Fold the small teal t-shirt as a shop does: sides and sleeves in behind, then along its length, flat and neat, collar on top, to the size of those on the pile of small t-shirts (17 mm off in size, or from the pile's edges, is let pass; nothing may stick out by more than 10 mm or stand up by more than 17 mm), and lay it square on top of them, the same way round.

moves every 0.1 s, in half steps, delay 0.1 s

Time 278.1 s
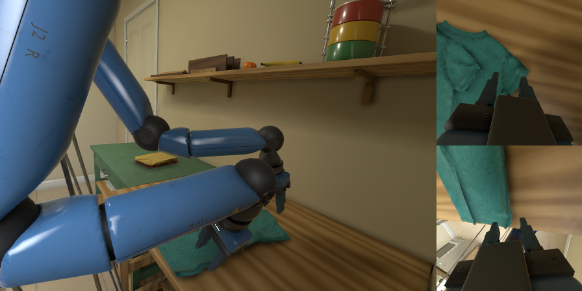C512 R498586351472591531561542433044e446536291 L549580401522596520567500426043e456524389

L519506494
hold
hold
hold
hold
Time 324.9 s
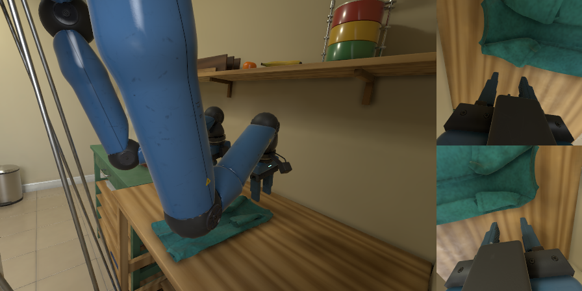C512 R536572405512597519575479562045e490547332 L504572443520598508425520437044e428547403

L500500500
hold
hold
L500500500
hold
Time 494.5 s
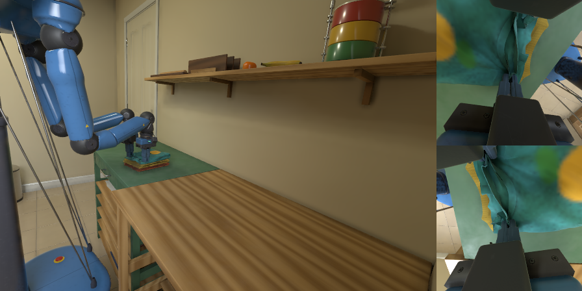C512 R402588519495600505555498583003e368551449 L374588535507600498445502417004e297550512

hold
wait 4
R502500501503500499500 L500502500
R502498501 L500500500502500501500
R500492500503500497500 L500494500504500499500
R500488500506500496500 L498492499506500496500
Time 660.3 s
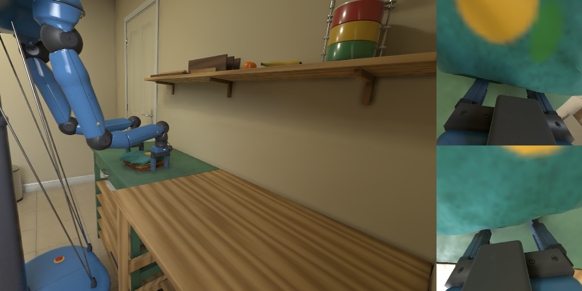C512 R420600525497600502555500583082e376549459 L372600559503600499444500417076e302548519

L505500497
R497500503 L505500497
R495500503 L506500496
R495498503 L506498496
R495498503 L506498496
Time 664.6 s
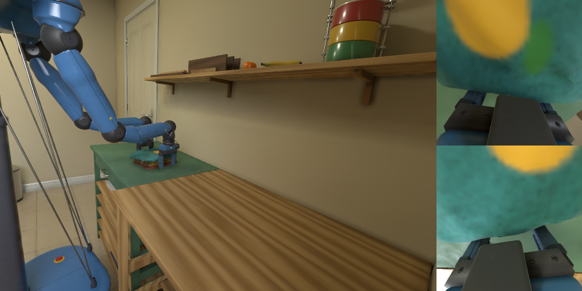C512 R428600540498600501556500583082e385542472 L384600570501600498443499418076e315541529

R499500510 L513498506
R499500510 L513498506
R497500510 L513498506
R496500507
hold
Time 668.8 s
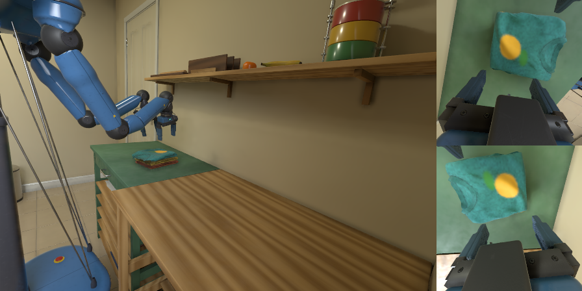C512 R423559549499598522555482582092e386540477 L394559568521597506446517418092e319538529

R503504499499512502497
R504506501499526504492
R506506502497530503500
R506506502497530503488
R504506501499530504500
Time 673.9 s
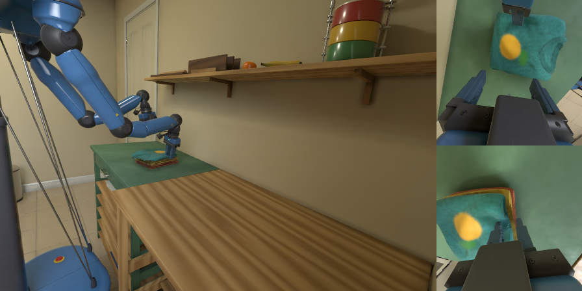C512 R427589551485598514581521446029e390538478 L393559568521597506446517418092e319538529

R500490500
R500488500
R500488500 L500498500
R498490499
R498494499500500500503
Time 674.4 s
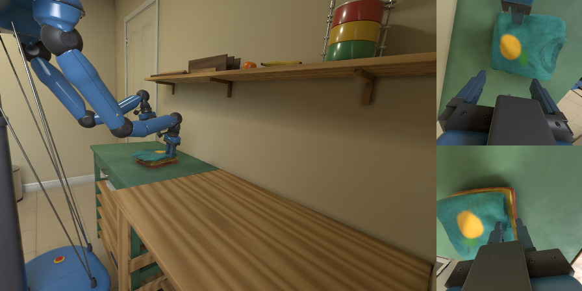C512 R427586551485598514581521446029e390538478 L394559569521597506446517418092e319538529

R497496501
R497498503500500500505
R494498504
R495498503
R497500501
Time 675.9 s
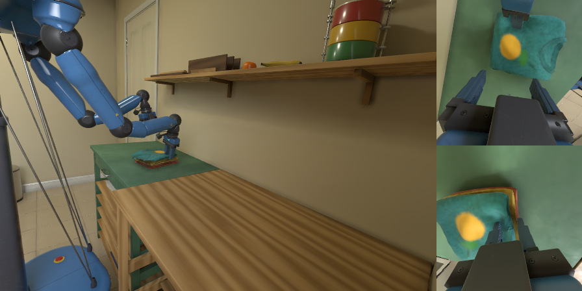C512 R426589552485598515581521446031e389538478 L393559568521597506446517418092e319538529

R497502501500500500495
R497502501
R498502499498500499497
R497502501
R497504501500500500497
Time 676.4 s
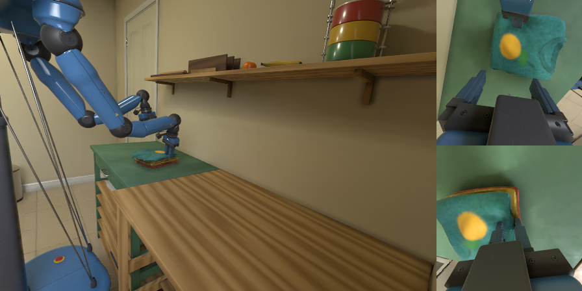C512 R425589553484598514581521446024e389538478 L393559568521597506446517418092e319538529

R497502501
R498502499500500500497
R497504501
R497504501498500499497
R496502501
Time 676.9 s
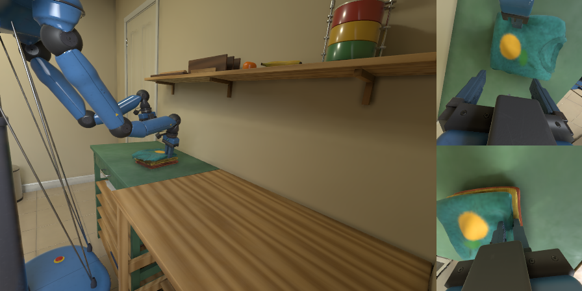C512 R424589553484598514581521446017e389538478 L393559568521597506446517418092e319538529

R496502501500500500497
hold
R497504501
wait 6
R496504501500500500492
R495502503
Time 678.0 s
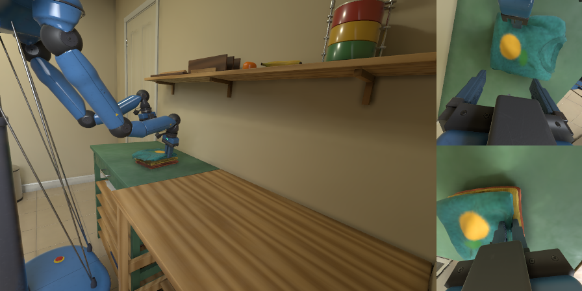C512 R424589553484598515581521446015e389538478 L393559568521597506446517418092e319538529

hold
hold
R496506501
hold
R497506501498500499497
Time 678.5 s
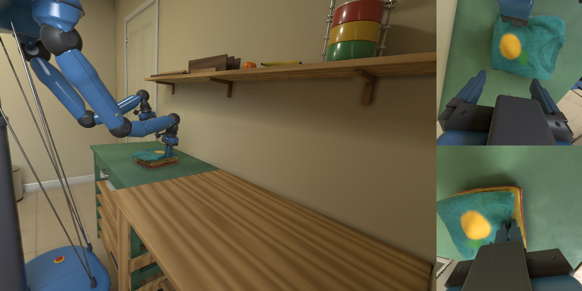C512 R423588553485598515581521446008e389538478 L393559568521597506446517418092e319538529

hold
R497506501500500500500
hold
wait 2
R500504500
R500500500
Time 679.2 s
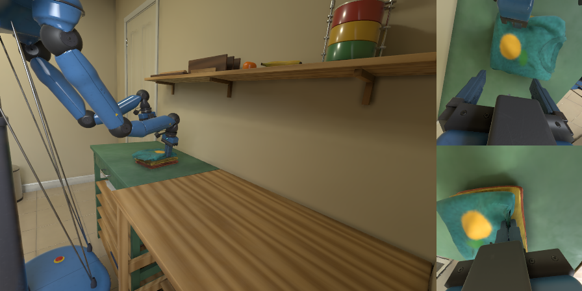C512 R423588554485598515581521446007e389538479 L393559568521597506446517418092e319538529

R500498500
R500498500
hold
R498498499
hold
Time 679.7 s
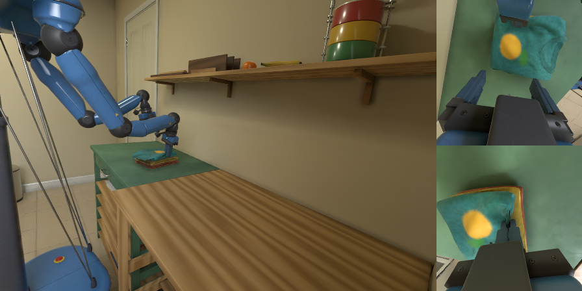C512 R423587554485598515581521446006e388538479 L393559569521597506446517418092e319538529

R501502498
hold
R503500499
R503500499
R503500497
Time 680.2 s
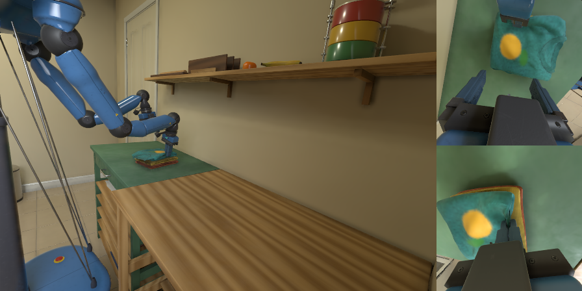C512 R424587553485598515581521446006e389538479 L393559569521597506446517418092e319538529

R503502497500502500500
R503502497
R503500497
R505500497
R505502497
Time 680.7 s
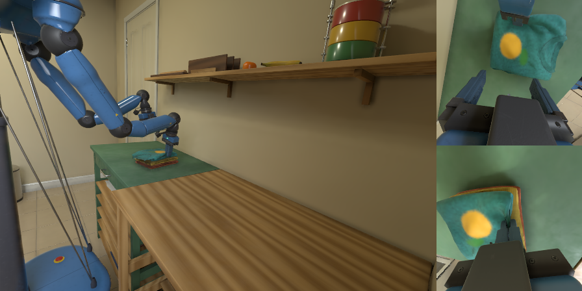C512 R424587553485598515581521445007e389538478 L393559569521597506446517418092e319538529

R505500497500502500500
R503500497
hold
hold
R503500499
hold
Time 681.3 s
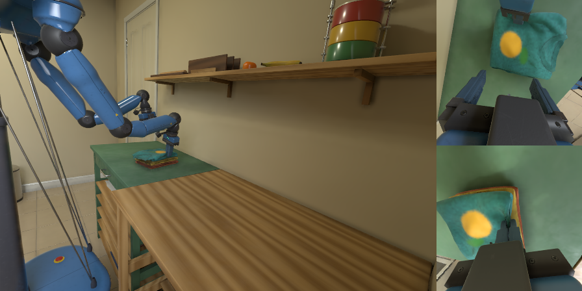C512 R425587552485598515580521444007e389538478 L393559569521597506446517418092e319538529

R503502497
R503502497
R503500497
R503500497
hold
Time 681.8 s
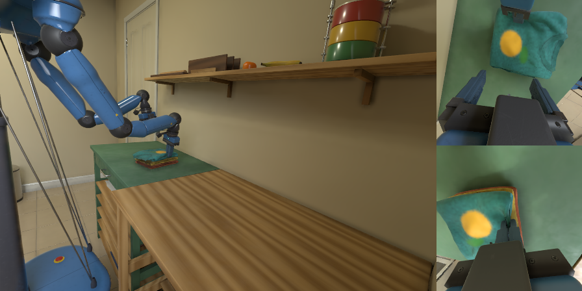C512 R426587552485598515580521444006e389538478 L393559569521597506446517418092e319538529

hold
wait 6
R503500499498500499503
R505500497498500499507
R505502497
R505502497500500500512
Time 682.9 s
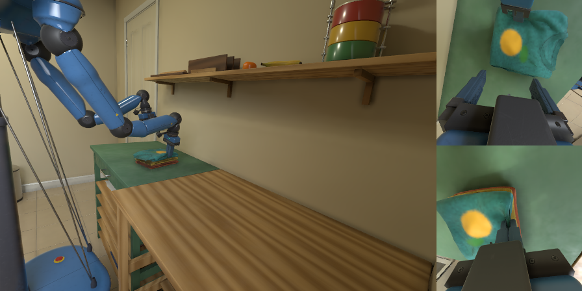C512 R426587551485598514580521444007e390538478 L393559569521597506446517418092e319538529

R505500497
R503498497501500498505
R503500497
R503500497500500500505
R503500497
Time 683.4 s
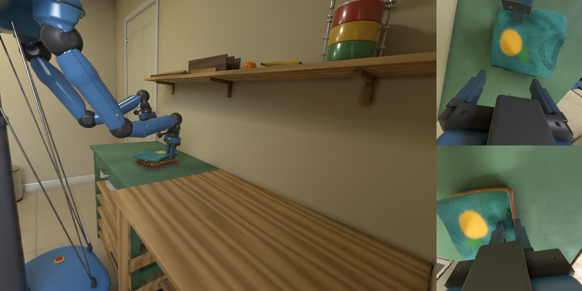C512 R428588551485598515580520444028e390538477 L394559569521597506446517418092e319538529

R503500497
hold
R500498500
R500492500
R500484500499498497500
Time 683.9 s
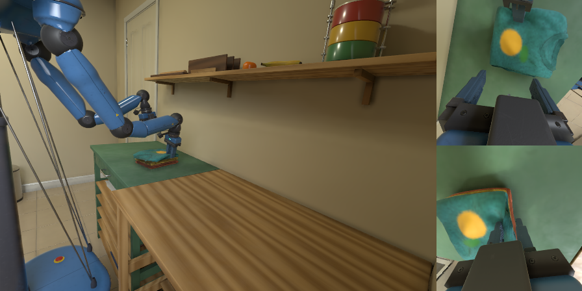C512 R428587550485598514580521444029e390538477 L394559569521597506446517418092e319538529

R500482500499496497500
R500482500499494497500
R500482500499494497500
R500480500499494497506
R500480500497492495500
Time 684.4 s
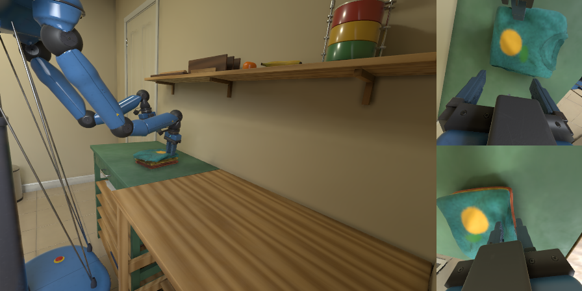C512 R428583550487598513583518447028e390537478 L394559569521597506446517418092e319538529

R498480499497488495510
R497480497500484494500
R497480497501480492514
R497480497501476490500
R497480497502472488504
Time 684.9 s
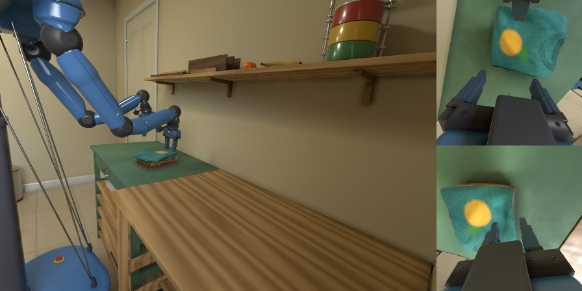C512 R428577550492599511591512461043e389537479 L394559569521597506446517418092e319538529

R495480496502470488500
R494480498502468488504
R494482498502468488500
R495482496502466488505
R495482496503466490500
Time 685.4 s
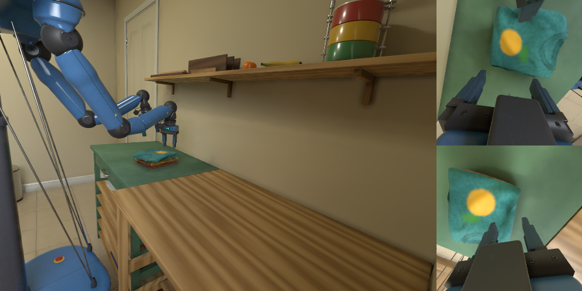C512 R427572549500599511599501490056e386539478 L393559569521597506446517418092e319538529

R494482498503468490504
R494484498503468490500
R494486498502470492505
R496486501502470494500
R496486501504472495505
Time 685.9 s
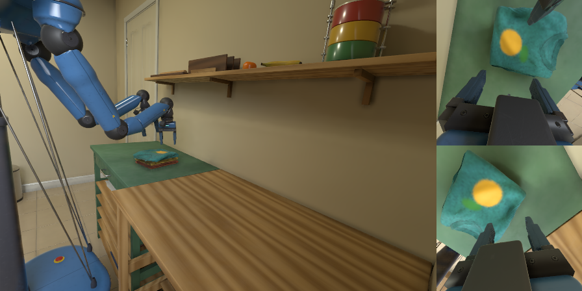C512 R425567548504599515598493520065e385540476 L393559569521597506446517418092e319538529

R496486501504472495500
R496488499504472495504
R496488499501472496500
R496488499501472496505
R496488501504472495500
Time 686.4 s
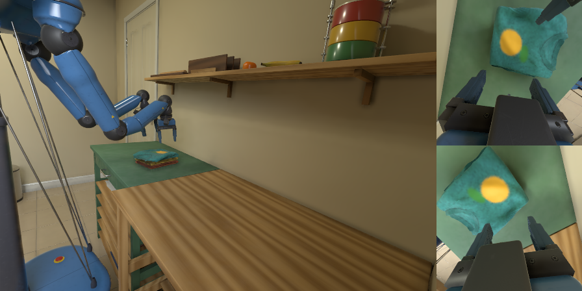C512 R424564548504598519588488546079e384541476 L393559568521597506446517418092e319538529

R496490501504472495505
R498490499503470497500
R496490499503470497505
R496490501504472495500
R496492501502472494505
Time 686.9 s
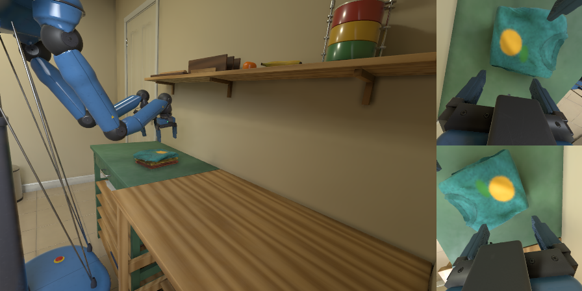C512 R423561548502597523571482568089e384541475 L394559569521597506446517418092e319538529

R496492501501470496500
R496494501503472497500
R498496499503484499500
hold
hold
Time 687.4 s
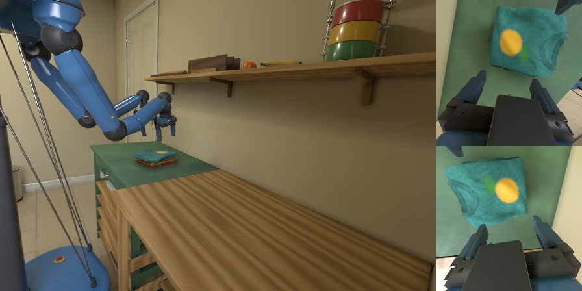C512 R422560549500597525554479581094e385541474 L394559569521597506446517418092e319538529

hold
R496514492496500499494 L497514491501500503495
R492528485494500500488 L496528480501500504489
R491532482494500500500 L495534477501500504500
R493530483494500498482 L497532478501500504483
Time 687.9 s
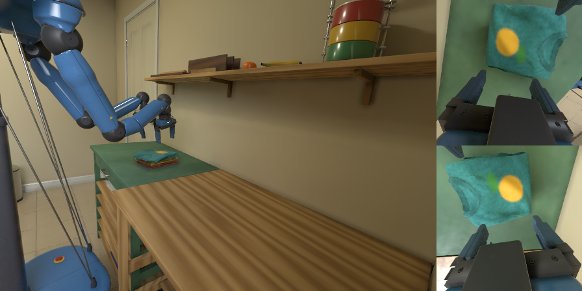C512 R421564546500598522554482582083e383542472 L393564565519598507445516418092e318540527

R492530485494502500500 L496530480499500504500
R494528485494502500494 L495530482498498506490
R494528487494500500500 L497530484498498506500
R494528487494500500494 L498528487498500506494
R497526491494500500500 L499528489498500506500
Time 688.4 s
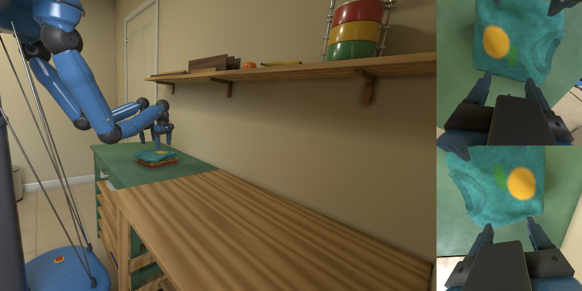C512 R419573542500599516555487583064e381544469 L392573561514599506445512417064e316541524

R499526491493500502496 L501526490498500506496
R498526493493500502500 L499526491496500505500
R498526493491500501496 L499526491496500505496
R497526495491500501500 L500526494496500507500
R497524495491500501496 L500524494495500509496
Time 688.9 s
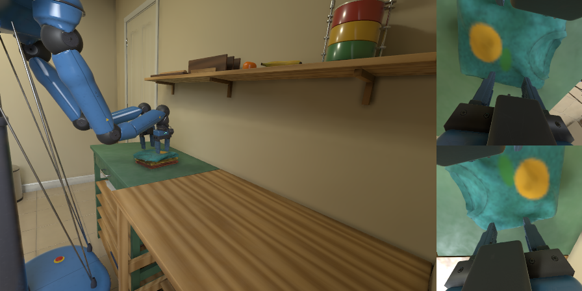C512 R419580540499600508555494583056e380544470 L392580558508600502444506417056e317541524

R499522496491500501500 L499520496496500507500
R499518497 L499520496496500505500
R499514497496500501500 L501516498497500503500
R499514497 L500514500
R500512500498500499500 L500512500499500502500
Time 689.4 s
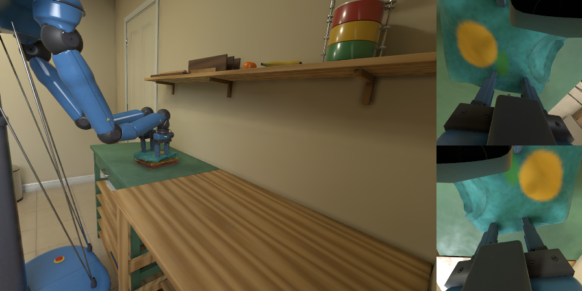C512 R419585540498600503555499583052e381544471 L392585557503600499444501417052e319540524

R500512500 L498512499
R500510500498500499500 L500510500499500502500
R498508499 L500510500
R500506500 L500506500
R500506500 L500506500
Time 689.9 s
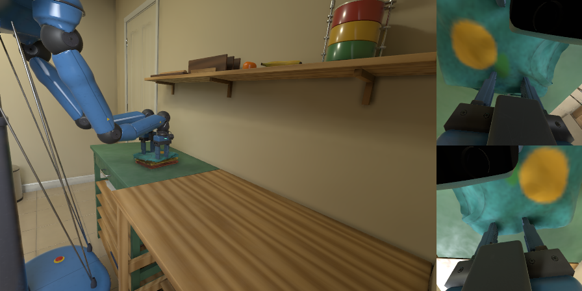C512 R419588540499600501555500583052e380544471 L392588557502600499444500417052e319540525

hold
hold
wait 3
R497502501500502500500 L497502501
hold
R497502501 L497504503502502501500
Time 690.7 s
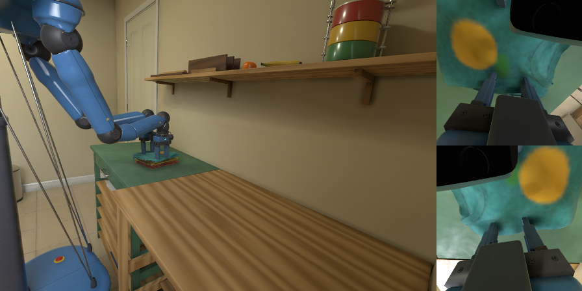C512 R419588540499600502556499583052e380544471 L392588557502600499444500417052e319540525

R496502501500502500500 L494504504
R495502503500504500500 L494502504500502500500
R495500503 L494502504499504502500
R495500503499502502500 L494504506
R493502502499504502500 L494502506500502500500
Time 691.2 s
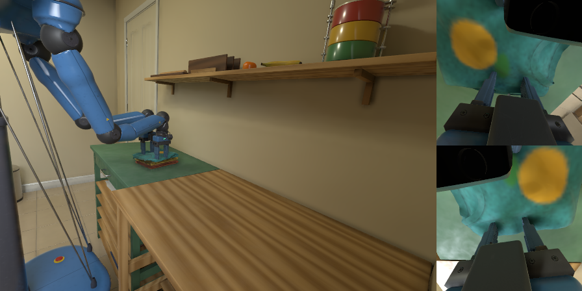C512 R418588540499600502558500582052e380544471 L391588558501600499442500418052e319540525

L494502504500504500500
R495502503500502500500 L494502504
R495502503
R496502501498502499500 L497502503
L497502503500502500500
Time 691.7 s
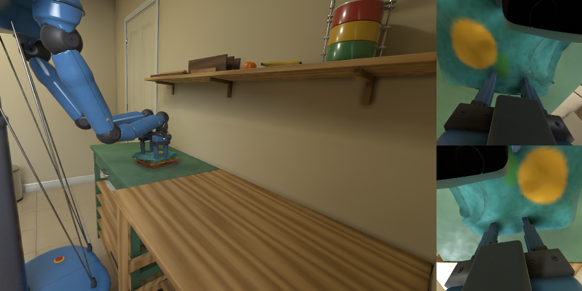C512 R417588540499600501560500580052e380544471 L391588559502600499441500419052e319540525

R497500501500500500500
hold
hold
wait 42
R499498502 L497498501
R500492500502500501503 L497492501503500499503
